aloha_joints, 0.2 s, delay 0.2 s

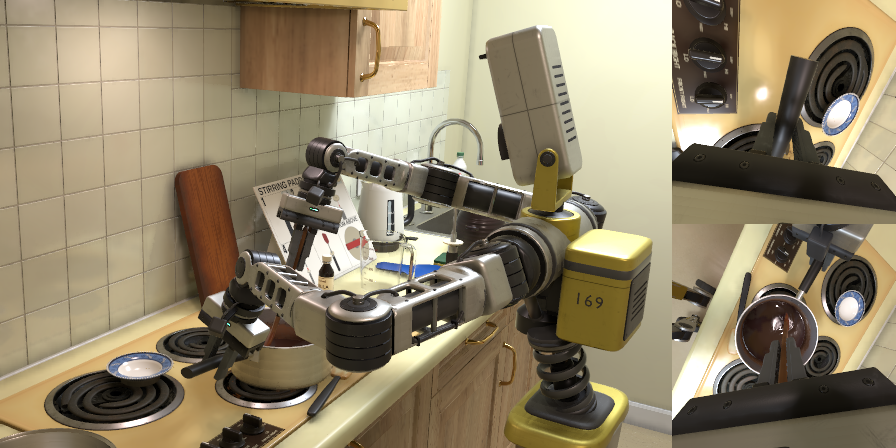R joints 100 -17 -74 55 -91 89 -63, 445 200 234, 10 29 -95, 68 68 28, 9. L joints 67 80 -68 109 -108 71 122, 465 402 93, 41 4 -91, 91 2 42, 23. Torso joints 466. Base. Camera -375 1341 673, 52 -81 -25, -83 -55 4
[1.168, 1.400, -1.181, 1.909, -1.885, 1.233, 2.132, 0.21, 1.738, -0.291, -1.283, 0.960, -1.582, 1.546, -1.101, 0.08, 0.466, 0.000, 0.000, 0.000]

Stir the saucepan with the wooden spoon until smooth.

[1.167, 1.400, -1.181, 1.906, -1.885, 1.231, 2.136, 0.16, 1.749, -0.199, -1.313, 1.022, -1.600, 1.579, -1.122, 0.00, 0.466, 0.000, 0.000, 0.000]
